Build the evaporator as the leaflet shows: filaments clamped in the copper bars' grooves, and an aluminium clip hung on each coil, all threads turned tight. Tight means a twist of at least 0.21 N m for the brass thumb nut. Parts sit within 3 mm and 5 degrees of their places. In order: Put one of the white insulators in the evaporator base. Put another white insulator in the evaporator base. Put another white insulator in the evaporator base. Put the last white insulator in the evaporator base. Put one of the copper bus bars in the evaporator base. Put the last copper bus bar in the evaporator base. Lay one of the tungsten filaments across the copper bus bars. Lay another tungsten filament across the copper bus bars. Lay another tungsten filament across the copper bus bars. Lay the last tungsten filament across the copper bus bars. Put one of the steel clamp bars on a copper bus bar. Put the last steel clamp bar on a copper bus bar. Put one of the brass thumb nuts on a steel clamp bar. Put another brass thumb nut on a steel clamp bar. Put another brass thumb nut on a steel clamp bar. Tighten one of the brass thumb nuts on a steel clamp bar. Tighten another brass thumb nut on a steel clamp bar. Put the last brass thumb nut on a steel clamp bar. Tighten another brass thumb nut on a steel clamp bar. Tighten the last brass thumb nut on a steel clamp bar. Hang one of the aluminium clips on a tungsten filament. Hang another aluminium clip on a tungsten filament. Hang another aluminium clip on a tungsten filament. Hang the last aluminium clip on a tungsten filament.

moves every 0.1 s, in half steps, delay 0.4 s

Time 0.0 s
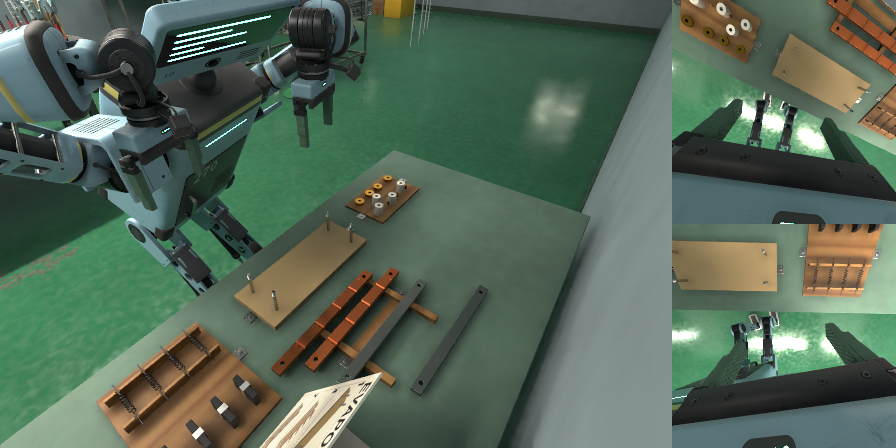C541 R428593379499600500459500409110e354547356 L488595437500600500460500409110e500558511

hold
B502498494
B506493480
B512487462
B516481448
B518479441
B517480443
B514483452
B509489469
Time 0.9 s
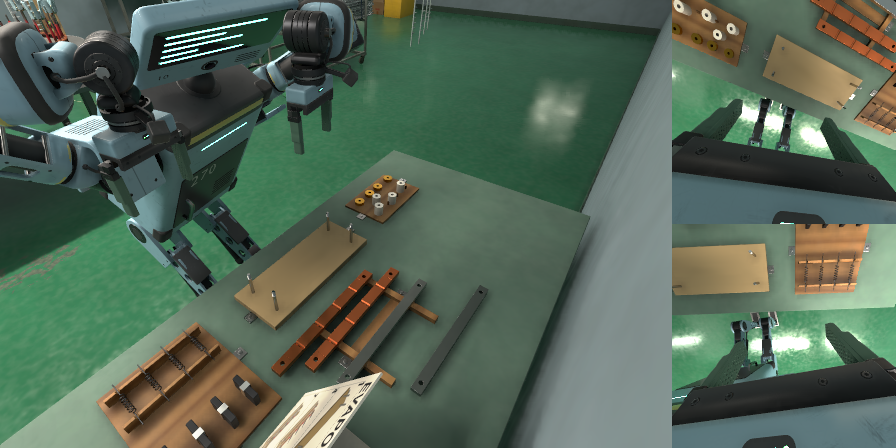C541 R421593372499600500452500412110e349547355 L486595425500600500453500412110e503558502

B504496487
hold
hold
hold
hold
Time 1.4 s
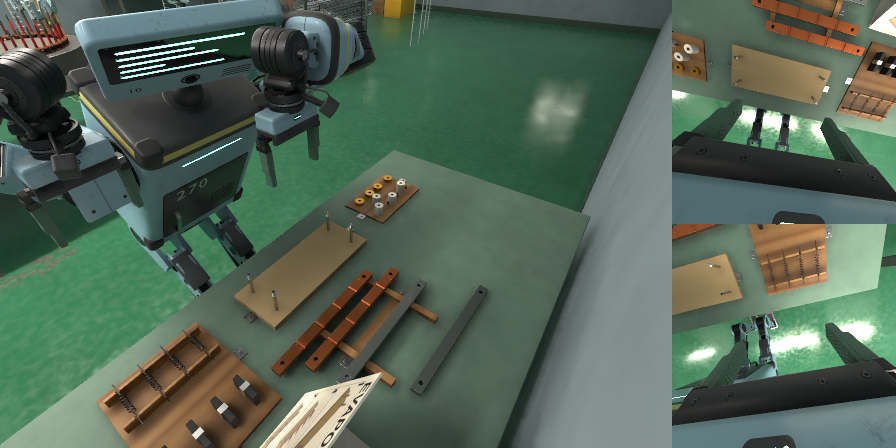C541 R405593356500600501438501422110e328547352 L478596397500600501438501421110e508558467

hold
hold
hold
hold
R497500496500502500500
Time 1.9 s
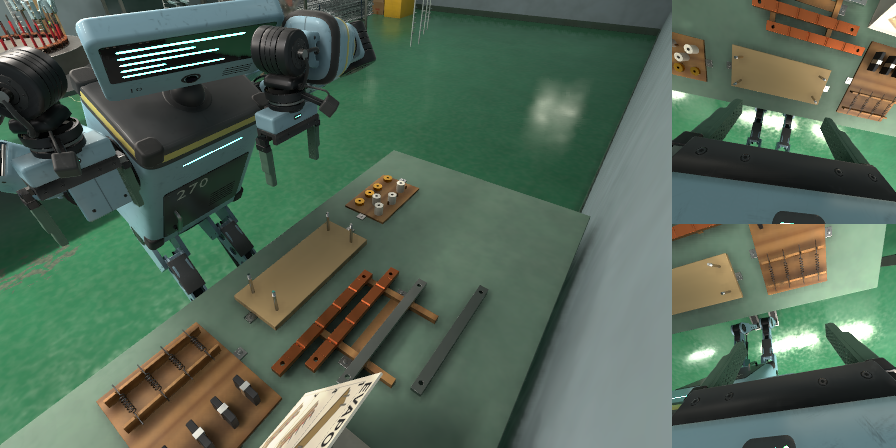C541 R405593357499600501438500422110e329547353 L478595398500600500439500421110e508558468

R493500493500504498500
R488502488500504498500
R483504485502506498500e478514502
R478504480501510496500e474516505
R476504478501510496500e470524502
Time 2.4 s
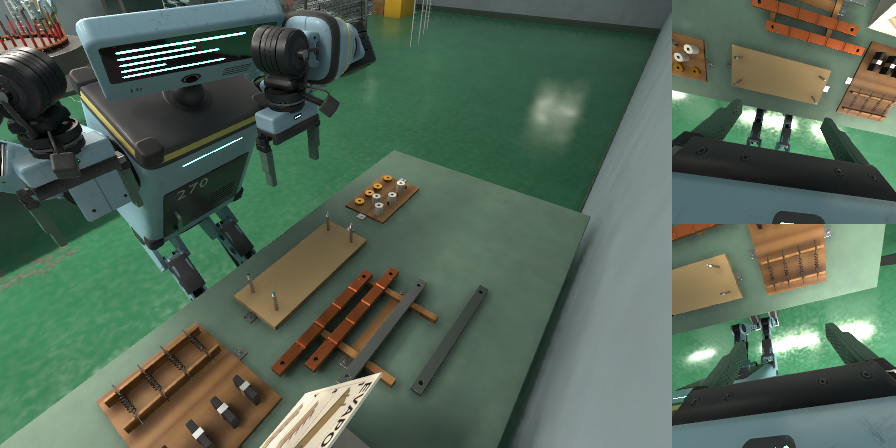C541 R405593356500600501437500422110e328548352 L478596398500600500439500421110e508558468

R471508477501510496500e467530500
R468512473501512496500e465536498
R468514473503512495500e465540497
R469520475503512495500e467546496
R471524475503512495500e468550494
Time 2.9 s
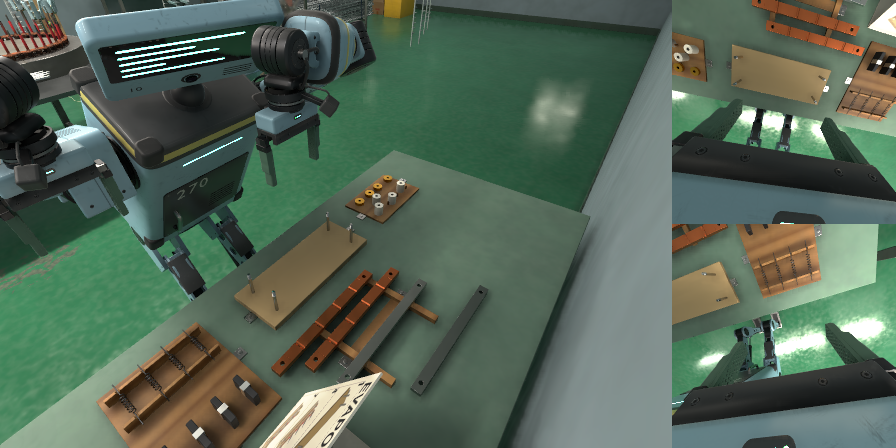C541 R399594351503600502431504428110e321554352 L478596398500600500439500421110e508558468

R473526477505510495500e471556489
R476530480507506495500e477558488
R481534483507504497500e483560485
R487536484506504497500e490560481
R493536487506502497500e498558478
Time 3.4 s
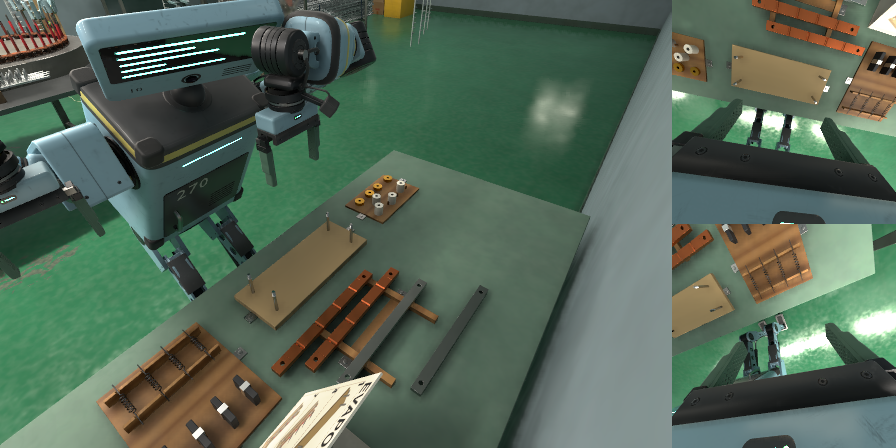C541 R391600344509599505424510436110e312567351 L478595398500600500439500421110e508558468

R500538490e503558475
R507538493504496499500e511558471
R511534496504494501500e519550470
R516530497502492502500e527544468
R520528498498492502500e529540468
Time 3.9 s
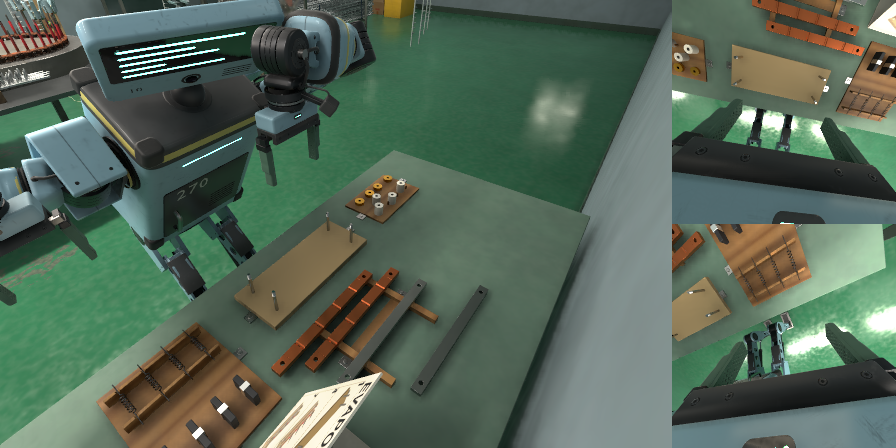C541 R388609340513599510423516438110e310584345 L478595398500600500439500421110e508558468

R523526502496490503500e532534467
R525522501497490505500
R525518501495490505500
R523514502495490505500
R523510504493490505500e534508477 Le500500502
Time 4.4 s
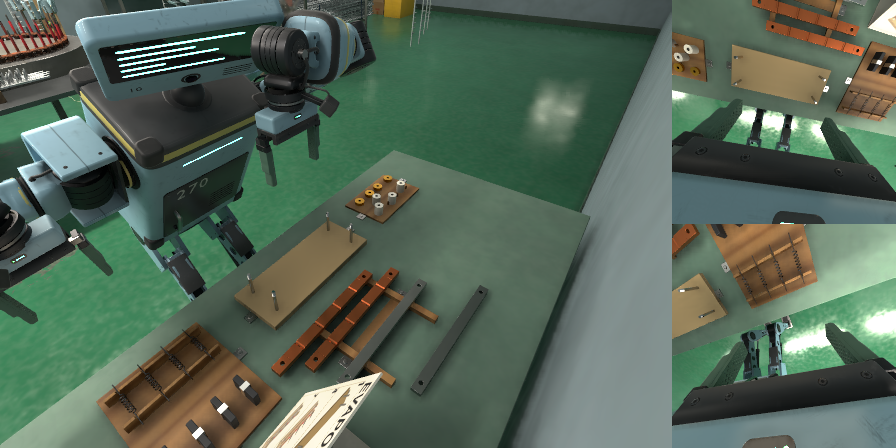C541 R392617340511599512427516434110e315594339 L478595398500600500439500421110e508558468

R523508502493490505500e535504479
R521506502491492506500e533500481
R516506501493492505500e526496487 Le500500500
R512502500493494503500e520494490
R510500500493496503500e520498490
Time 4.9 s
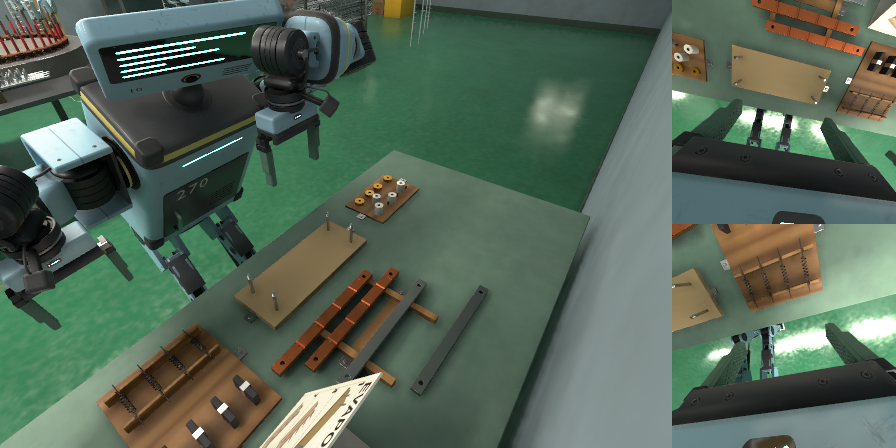C541 R399621340505600507434508426110e326598331 L478595398500600500439500421110e508558468

R508500500494496503500e519498492
R506502501e511496494
R504500501498498500500e504496499
hold
R500500500
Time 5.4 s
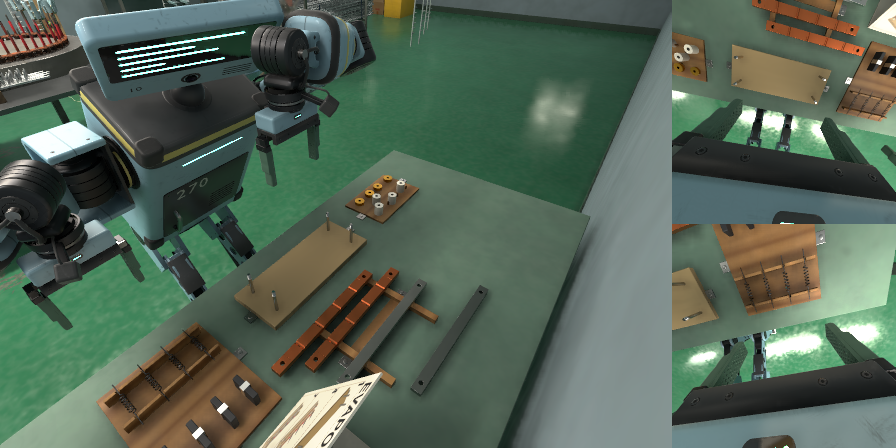C541 R402622341500600501437501422110e332598327 L478595398500600500439500421110e508558468

hold
hold
L510510512500500500496
L523524526500500500488
L539540544
L549548556500500500492
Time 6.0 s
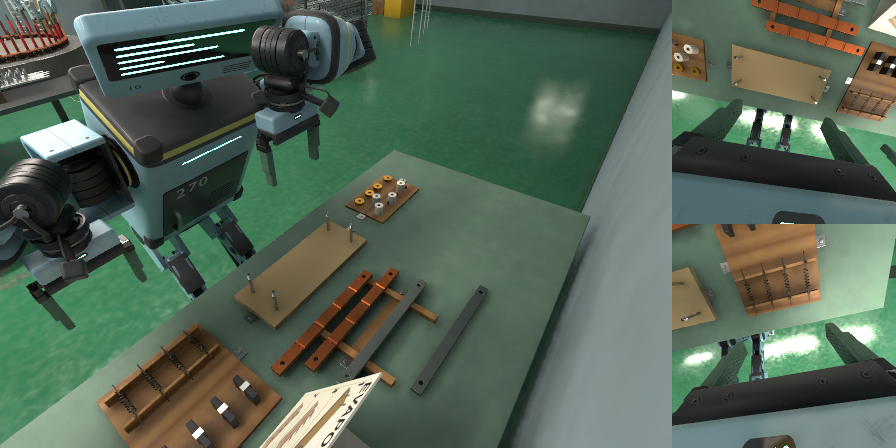C541 R403622341500600500438500421110e333597327 L478596398500600500439500421110e508557468

L555556565
L559558566500500500491
L559558566
L557558566500500500491e527542580
Re500500500 L557560566e520536582
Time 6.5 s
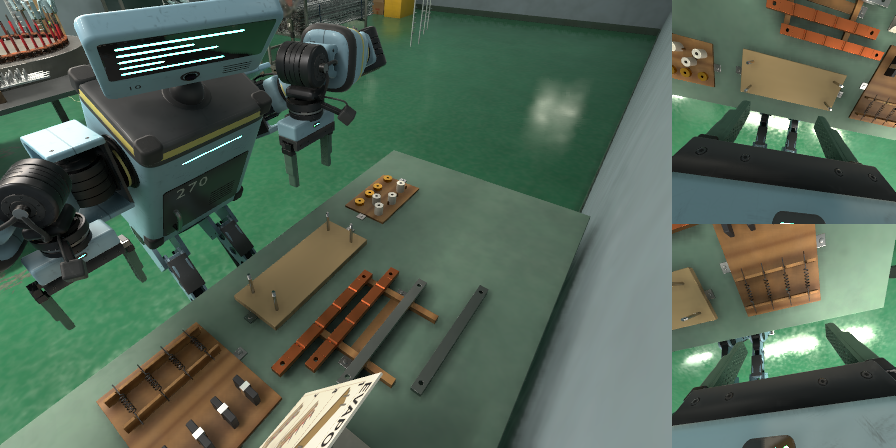C541 R403622341500600500438500421110e333597327 L489606410500600500439500421090e518565481

L559558566500500500492
L559556566
L558560568502500500491
L557560566
L559558566500500500489
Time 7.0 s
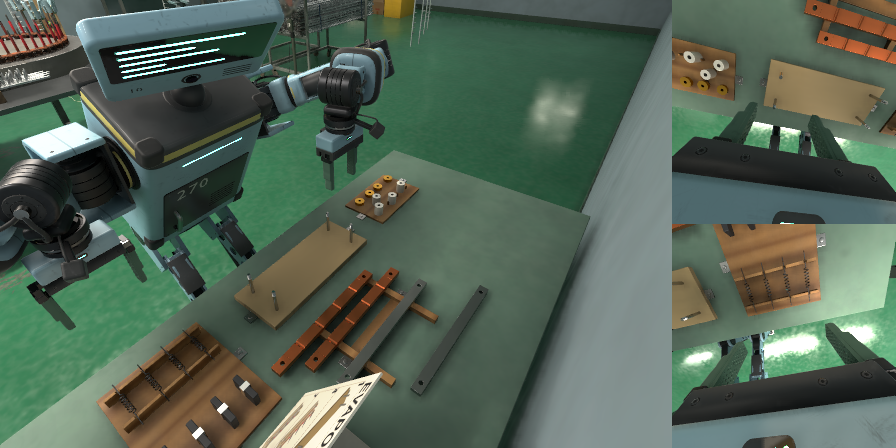C541 R403622341500600500438500421110e333597327 L505622428499600500438499421064e525576503

L559560566e489536573
L557562563500500500496e486532568
L549568556e486530556
L542572547
L528566531
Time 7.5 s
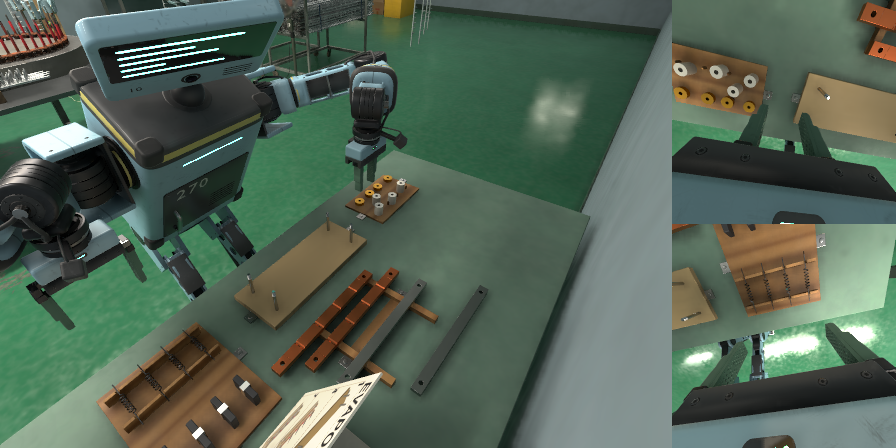C541 R403622341500600500438500421110e333597327 L521639446499600500438499421044e525588524

L513552514
L503530504
L500510500
L500500500
hold
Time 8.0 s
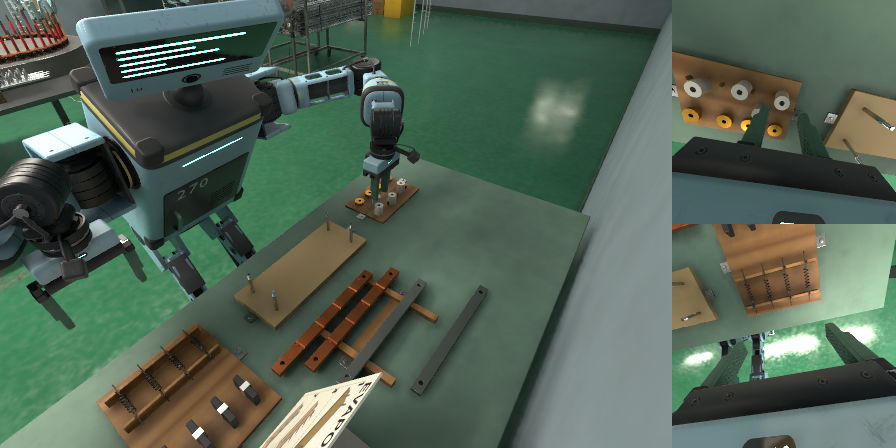C541 R403622341500600500438500421110e333597327 L530656457499600500438499421040e522596534

hold
hold
L500500500
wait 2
L500516500
L500532502502500500500
L500542502
L500540500
L500534500
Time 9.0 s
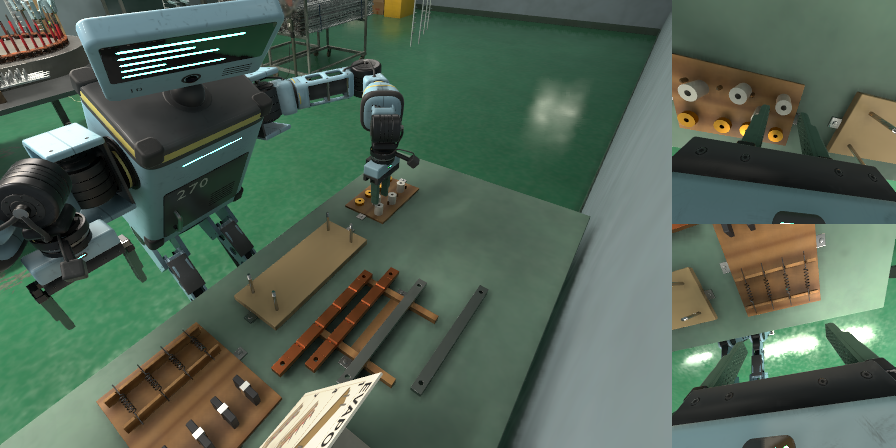C541 R403622341500600500438500421110e333597327 L530658457499600500438500421040e522597534

L500524500
L500512500
hold
hold
L500500500500500500481
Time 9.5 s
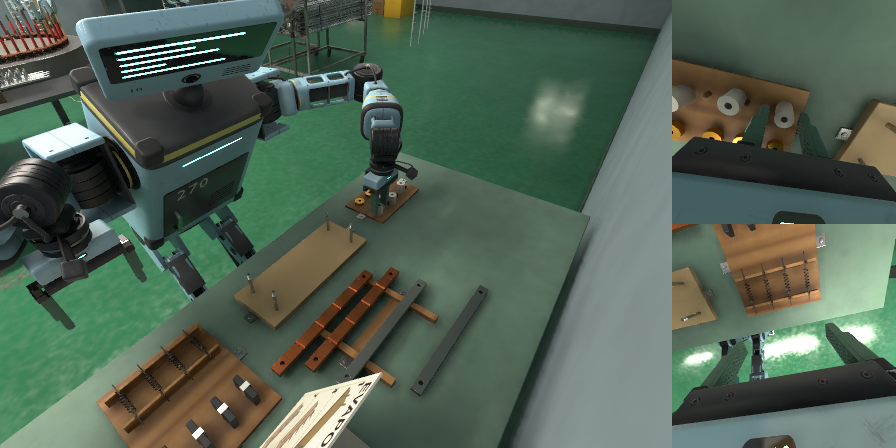C541 R403622341500600500438500421110e333597327 L530667458499600501438501421040e523599533

hold
hold
hold
hold
hold
hold
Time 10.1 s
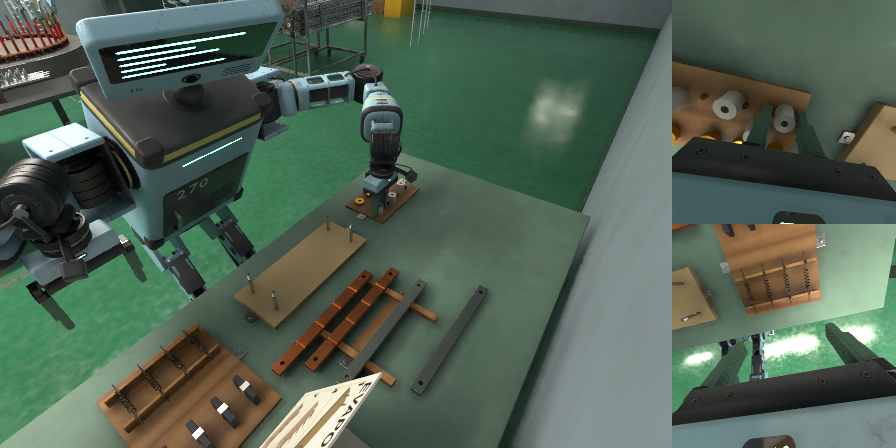C541 R403622341500600500438500421110e333597327 L530668458500600501438501421025e523600533

hold
L500482500
L500462500
L500440500e498474502
L498424498
L492410489
L483410477
L466432451
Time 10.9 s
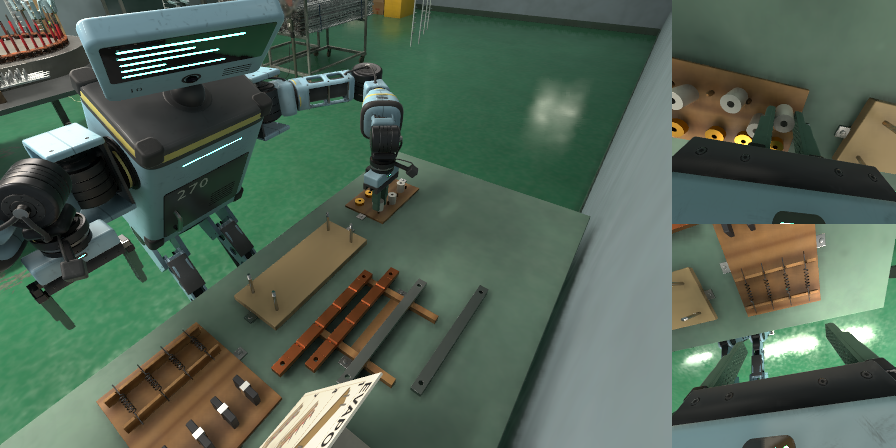C541 R403622341500600500438500421110e333597327 L530661457500600501438500421025e523597534

L448464428e519470429
L439488414e520474413
L436498410e516480403
L436502410e512488400
L437502412e506490403
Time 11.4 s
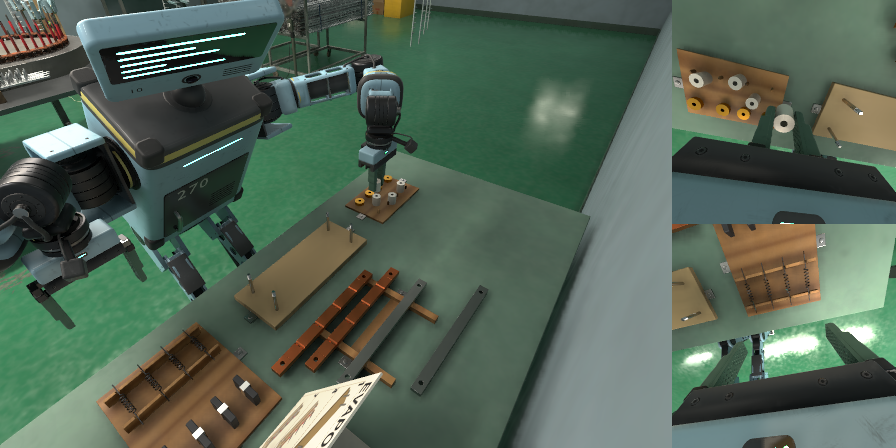C541 R403622341500600500438500421110e333597327 L523642448500600501438501421025e525589525

L436502410e499492398
L438500412e491490398
L437502412e485494399
L436498410e477490399
L437502412e471496402
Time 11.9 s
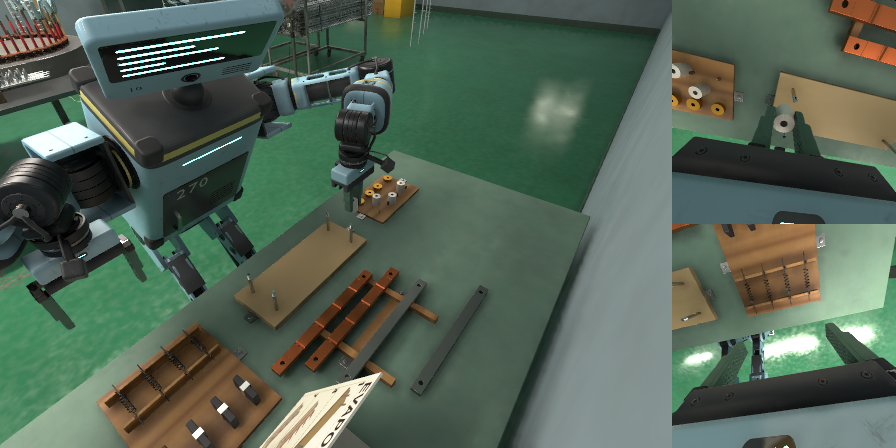C541 R403622341500600500438500421110e333597327 L506642423500600501438501421025e527585497

L437502412e463496401
L436500410
L438502412
L438502412
L438502412e437500414
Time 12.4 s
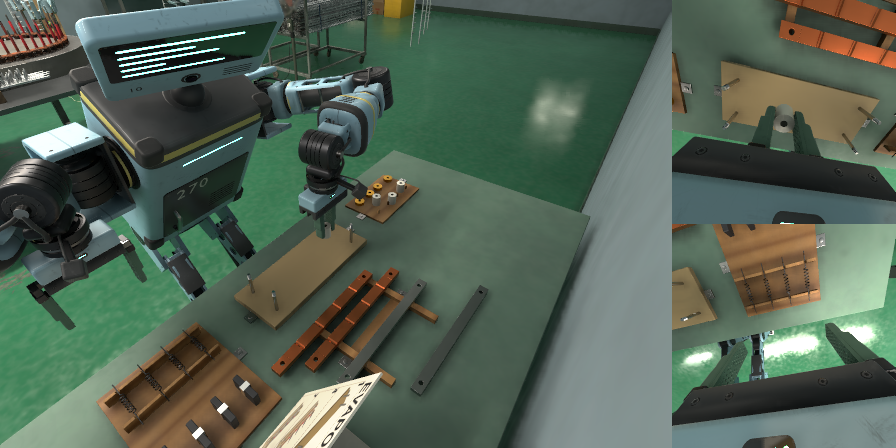C541 R403622341500600500438500421110e333597327 L489642399500600502439501421025e520584469

L442502417
L448504428
L464516448
L478524468
L491520485
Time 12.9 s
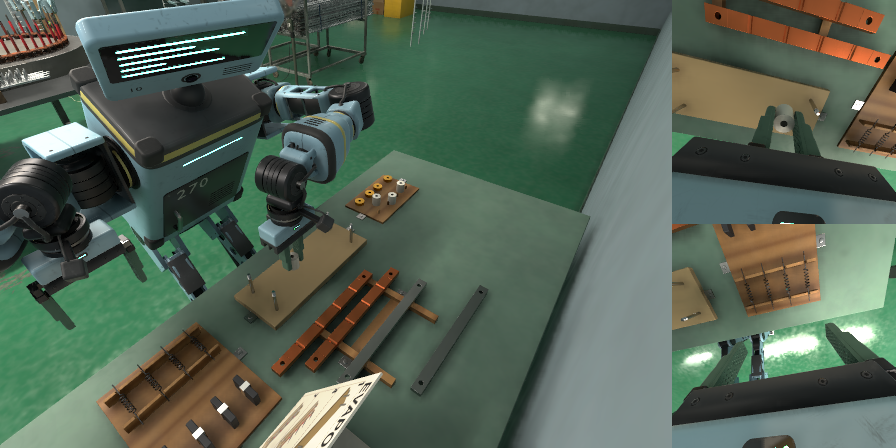C541 R403622341500600500438500421110e333597327 L473643378500600502438501421025e508584449

hold
L500502500
hold
hold
hold
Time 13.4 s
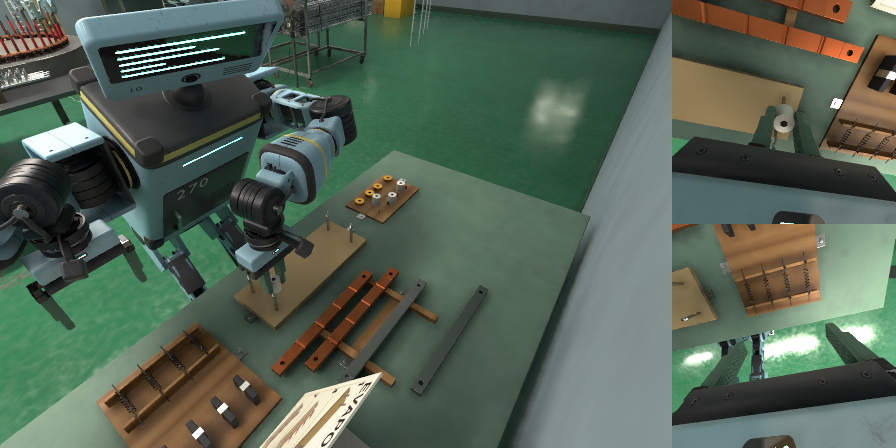C541 R403622341500600500438500421110e333597327 L466647368500600501438501421025e498588438

hold
L495510505
L487522509
L489530506
L496530503
L500522500
L500514500
L500508500
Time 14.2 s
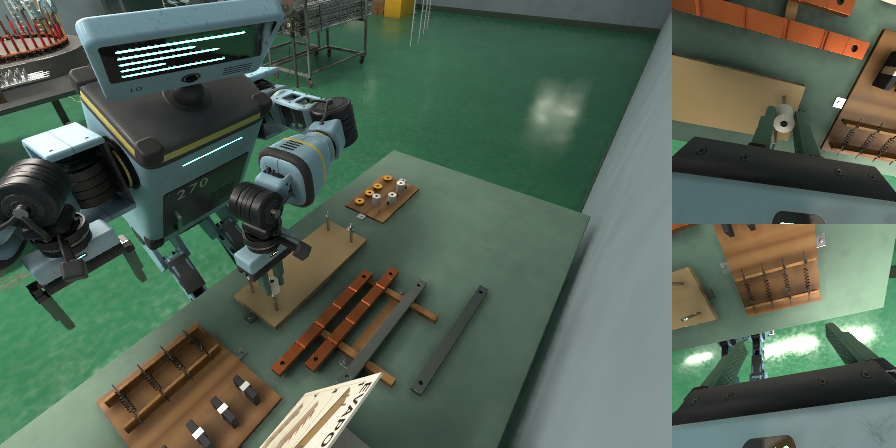C541 R403622341500600500438500421110e333597327 L464651369500600501438501421025e498590438

hold
L500500500
hold
L500502500
L500516500e497502496
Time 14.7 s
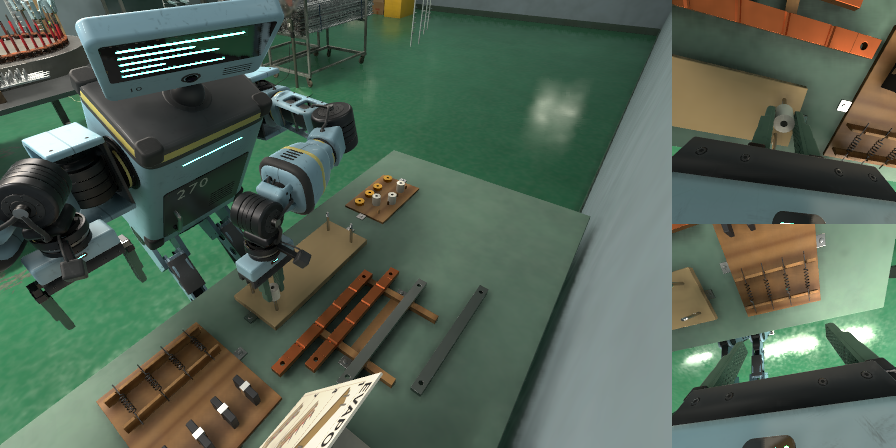C541 R403622341500600500438500421110e333597327 L464655369500600501438501421025e498592438

L500532500
L500542500
L500546500
L500538500
L500524500500500500515
L500512500
hold
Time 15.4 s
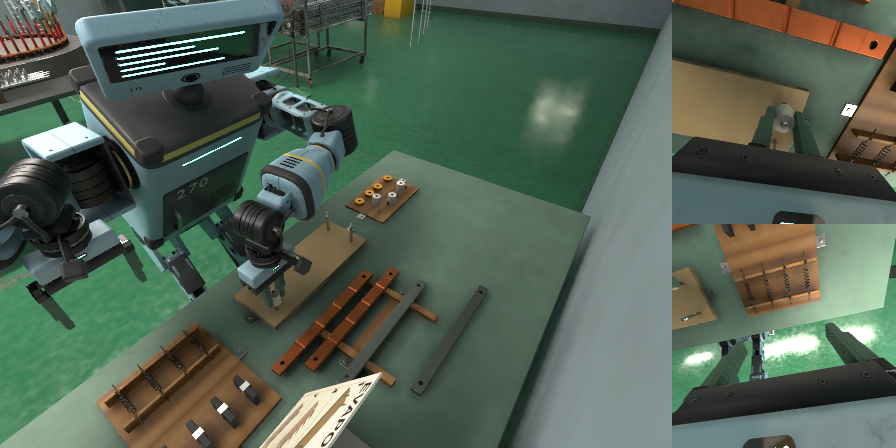C541 R403622341500600500438500421110e333597327 L464662369500600501438501421025e498596437

hold
L500496500
L500480500
L500458502
L503430506e506456509
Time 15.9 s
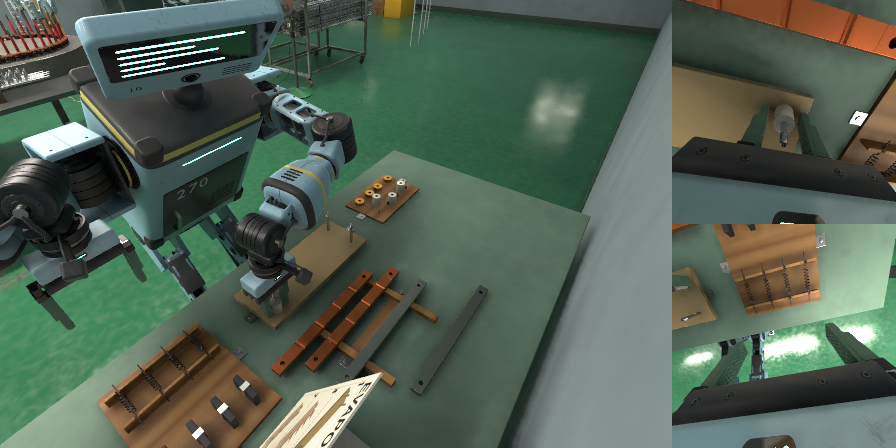C541 R403622341500600500438500421110e333597327 L464667369500600501438501421040e498598437

L509414515e511444516
L528432541
L548462570
L558488589
L560496592e568490589
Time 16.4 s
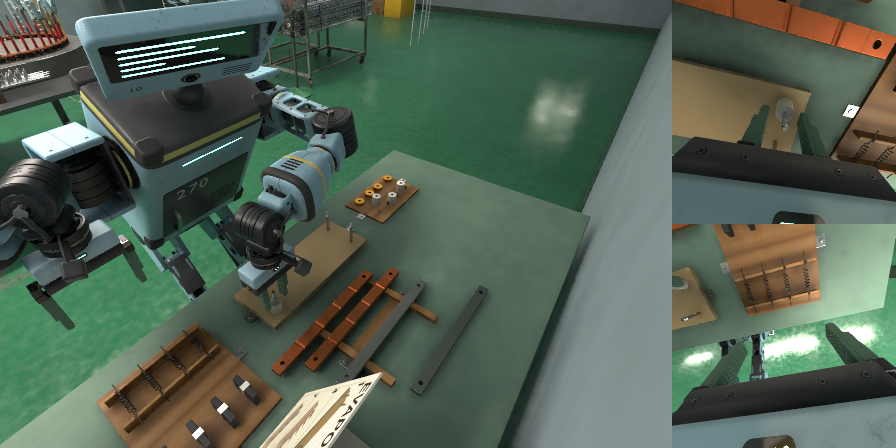C541 R403622341500600500438500421110e333597327 L465655370501600501438501421040e499590439

L560500592e560492590
L560500592e552494592
L560502592e547498597
L560502590e542502602
L560500592e534504603
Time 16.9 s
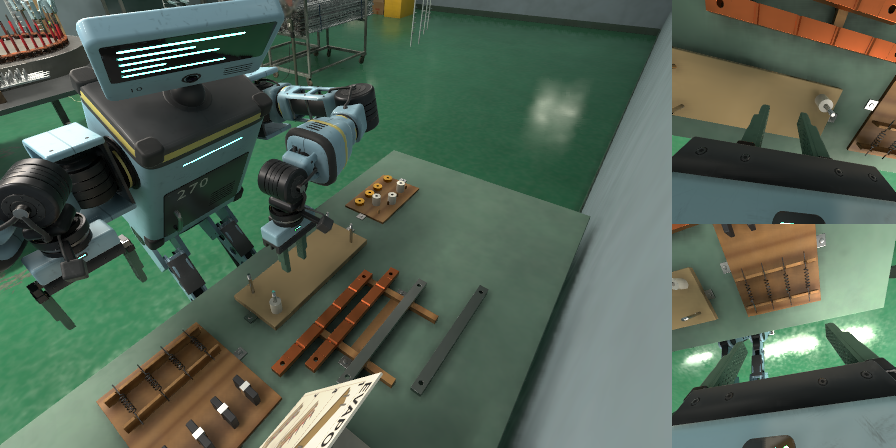C541 R403622341500600500438500421110e333597327 L478648390500600501438501421040e516586460

L560500592e526502607
L560500592
L560500590
L560502590
L560502590e496512607
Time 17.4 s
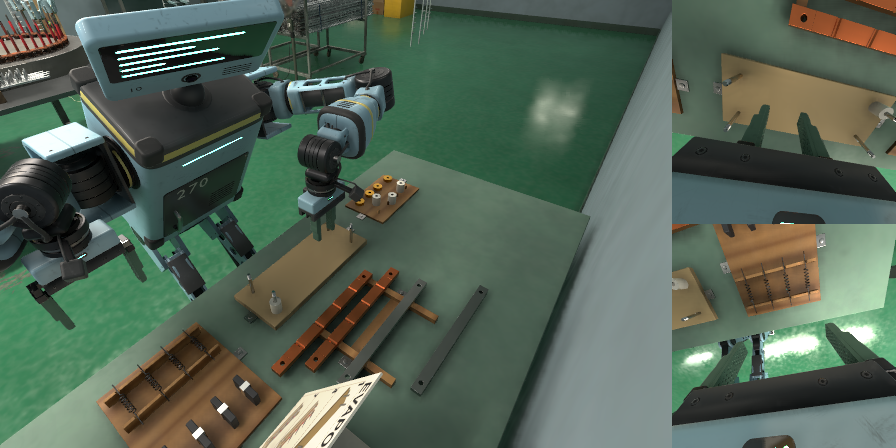C541 R403622341500600500438500421110e333597327 L494648415500600501438501421040e526586488

L560500590e488508608
L558500591e481512603
L560500590e475516603
L560502590e470520597
L557514585e467522586
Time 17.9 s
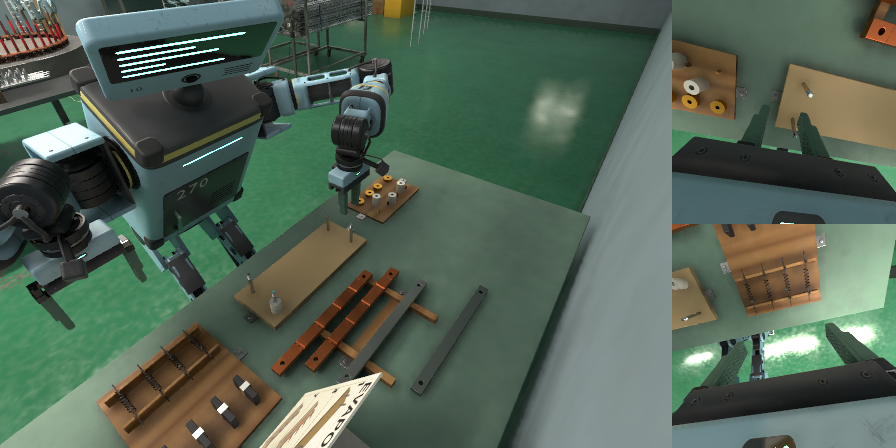C541 R403622341500600500438500421110e333597327 L510648439499600501438500421040e527589518

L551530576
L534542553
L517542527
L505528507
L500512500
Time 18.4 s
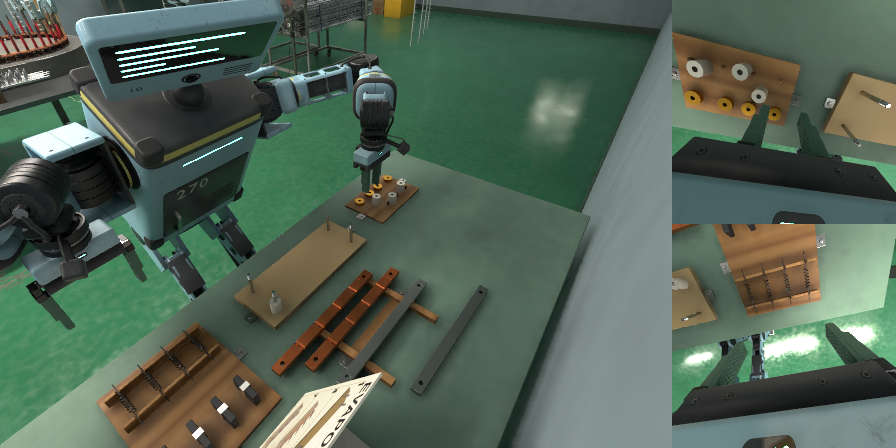C541 R403622341500600500438500421110e333597327 L526650463499600501438500421040e519595542

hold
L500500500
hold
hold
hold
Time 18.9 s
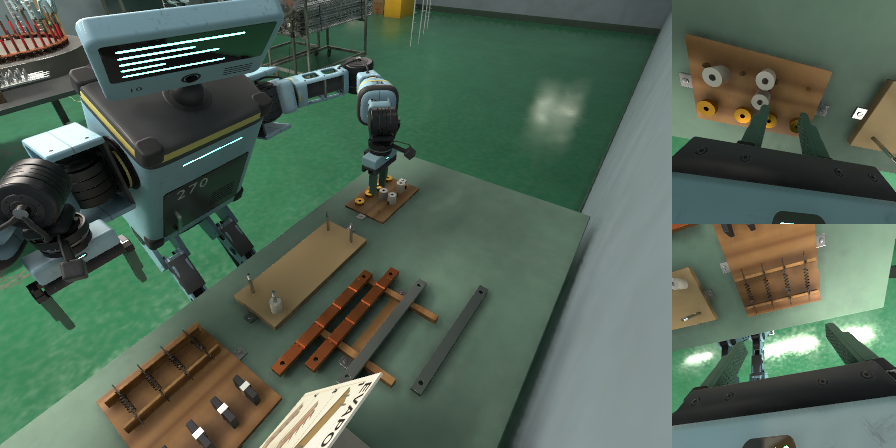C541 R403622341500600500438500421110e333597327 L529657469499600501438500421040e517597545

L508502511
L519506523
L529508535
L532510541
L527518534
L519526523
L510534510
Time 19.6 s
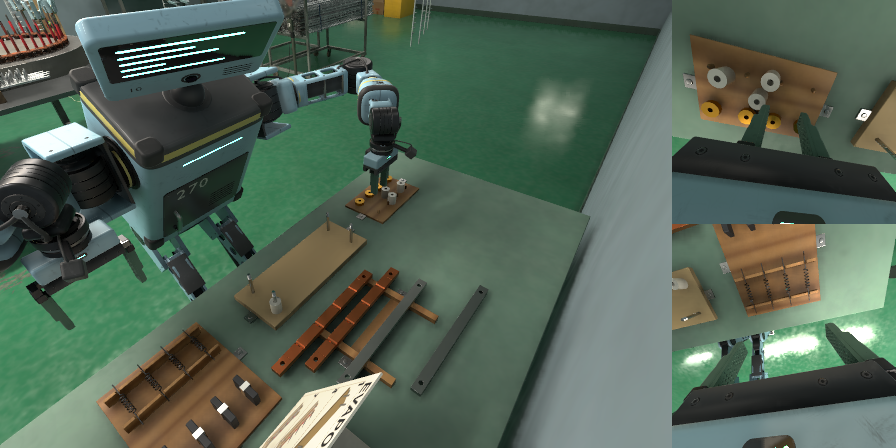C541 R403622341500600500438500421110e333597327 L532658472499600501438501421040e515598548

L503534504
L500530500
L500520500
L500510498
hold
